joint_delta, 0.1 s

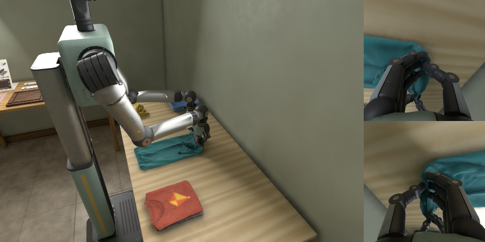R joints 15 -5 -14 79 -15 -87 -144, 557 -73 70, 11 7 -99, -99 12 -10, 0, tips 0 -6 142, 23 9 145, 0 12 146, -23 5 144. L joints 16 -5 -13 77 -19 -87 -141, 562 72 69, 10 -7 -99, 99 12 9, 0, tips 0 5 143, 23 -4 144, 0 -12 147, -23 -3 144. Torso joints 919. Base. Camera 104 -942 897, 29 77 -57, 94 -35 0

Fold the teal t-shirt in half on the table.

R464511488575491484506499t500506497i500498499m500492498r500499500 L462508490578489483507500t500494497i500501500m500508497r500501500
